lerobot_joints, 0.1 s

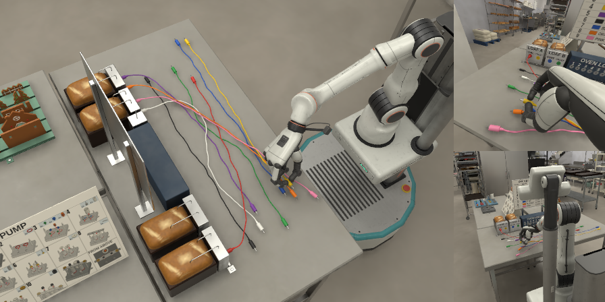R joints 13 -5 130 56 42 -68, 556 68 59, 3 47 -88, 100 6 7, 0, tips 25 52 155, 27 80 157, 9 64 89, -15 61 80, -31 60 72. Torso joints 351. Base. Camera 1184 589 1583, -29 -42 -86, -86 51 4
{"j1.pos": 12.7, "j2.pos": -5.0, "j3.pos": 130.5, "j4.pos": 55.6, "j5.pos": 42.1, "j6.pos": -68.4, "grip.pos": 0, "thumb_x.pos": 24.9, "thumb_y.pos": 52.4, "thumb_z.pos": 154.9, "index_x.pos": 26.6, "index_y.pos": 80.3, "index_z.pos": 156.7, "middle_x.pos": 9.3, "middle_y.pos": 64.4, "middle_z.pos": 89.5, "ring_x.pos": -14.6, "ring_y.pos": 60.6, "ring_z.pos": 79.7, "little_x.pos": -31.3, "little_y.pos": 59.6, "little_z.pos": 72.2, "t1.pos": 350.6, "forward.pos": 0.0, "left.pos": 0.0, "turn_left.pos": 0.0}

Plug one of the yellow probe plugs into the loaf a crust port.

{"j1.pos": 9.1, "j2.pos": -4.4, "j3.pos": 129.5, "j4.pos": 57.2, "j5.pos": 33.8, "j6.pos": -55.3, "grip.pos": 0, "thumb_x.pos": 25.9, "thumb_y.pos": 64.4, "thumb_z.pos": 148.9, "index_x.pos": 27.6, "index_y.pos": 69.3, "index_z.pos": 150.7, "middle_x.pos": 9.3, "middle_y.pos": 64.5, "middle_z.pos": 89.5, "ring_x.pos": -14.9, "ring_y.pos": 60.9, "ring_z.pos": 79.5, "little_x.pos": -30.6, "little_y.pos": 59.6, "little_z.pos": 72.0, "t1.pos": 350.6, "forward.pos": -0.1, "left.pos": 0.2, "turn_left.pos": 0.0}
